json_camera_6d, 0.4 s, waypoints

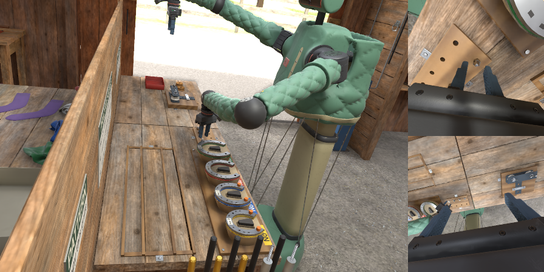R -178 -569 1740, -15 88 44, -19 -47 86, 110. L -3 -6 1739, -15 88 44, -75 19 -63, 32. Base. Camera 1664, 15 -88 -44
{"right": {"position": [-0.178, -0.569, 1.740], "rotation": [-0.970, -0.041, -0.238, -0.193, -0.466, 0.864], "gripper": 0.110}, "left": {"position": [-0.003, -0.006, 1.739], "rotation": [0.646, 0.428, -0.632, -0.748, 0.193, -0.635], "gripper": 0.032}, "base": [0.000, 0.000, 0.000]}

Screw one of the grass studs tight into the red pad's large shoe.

{"right": {"position": [-0.177, -0.569, 1.740], "rotation": [-0.970, -0.041, -0.239, -0.193, -0.467, 0.863], "gripper": 0.110}, "left": {"position": [-0.009, 0.019, 1.750], "rotation": [0.653, 0.425, -0.627, -0.743, 0.197, -0.640], "gripper": 0.032}, "base": [0.000, 0.000, 0.000]}
